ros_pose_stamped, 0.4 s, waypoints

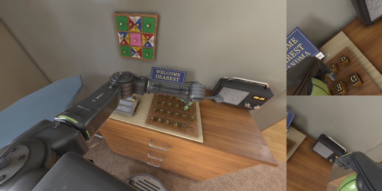R 436 -308 352, 0 0 -100, 100 0 0, 96, tips 15 -12 123, 21 106 124, 4 106 125, -13 107 122, -28 104 102. L 559 -45 59, 0 -1 -100, -99 -13 0, 19, tips 15 -23 124, 15 -71 125, 7 -44 74, -10 -40 66, -21 -39 59. Base. Head 24 45. Camera 98 30 535, 65 28 -71, 40 -92 0
right_pose: {position: {x: 0.4361, y: -0.3076, z: 0.3523}, orientation: {x: -0.707, y: -0.707, z: 0.000, w: 0.002}}
right_gripper: {position: 0.0960}
right_thumb: {thumb_x: 0.0149, thumb_y: -0.0120, thumb_z: 0.1231}
right_index: {index_x: 0.0211, index_y: 0.1056, index_z: 0.1242}
right_middle: {middle_x: 0.0039, middle_y: 0.1063, middle_z: 0.1253}
right_ring: {ring_x: -0.0126, ring_y: 0.1067, ring_z: 0.1216}
right_little: {little_x: -0.0281, little_y: 0.1044, little_z: 0.1022}
left_pose: {position: {x: 0.5592, y: -0.0452, z: 0.0585}, orientation: {x: 0.750, y: -0.661, z: 0.001, w: 0.003}}
left_gripper: {position: 0.0189}
left_thumb: {thumb_x: 0.0148, thumb_y: -0.0233, thumb_z: 0.1241}
left_index: {index_x: 0.0152, index_y: -0.0710, index_z: 0.1253}
left_middle: {middle_x: 0.0067, middle_y: -0.0435, middle_z: 0.0738}
left_ring: {ring_x: -0.0100, ring_y: -0.0401, ring_z: 0.0659}
left_little: {little_x: -0.0214, little_y: -0.0393, little_z: 0.0593}
base: {forward: 0.0000, left: 0.0000, turn_left: 0.000}
head: {pan: 0.410, tilt: 0.784}

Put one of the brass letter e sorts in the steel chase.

right_pose: {position: {x: 0.4357, y: -0.3073, z: 0.3523}, orientation: {x: -0.707, y: -0.707, z: 0.000, w: 0.001}}
left_pose: {position: {x: 0.5601, y: -0.0443, z: 0.0415}, orientation: {x: 0.748, y: -0.664, z: 0.002, w: -0.001}}
left_gripper: {position: 0.0199}
left_thumb: {thumb_x: 0.0149, thumb_y: -0.0226, thumb_z: 0.1240}
left_index: {index_x: 0.0151, index_y: -0.0716, index_z: 0.1253}
left_middle: {middle_x: 0.0066, middle_y: -0.0435, middle_z: 0.0739}
left_ring: {ring_x: -0.0100, ring_y: -0.0402, ring_z: 0.0660}
left_little: {little_x: -0.0211, little_y: -0.0391, little_z: 0.0595}
base: {forward: 0.0001, left: -0.0002, turn_left: 0.000}
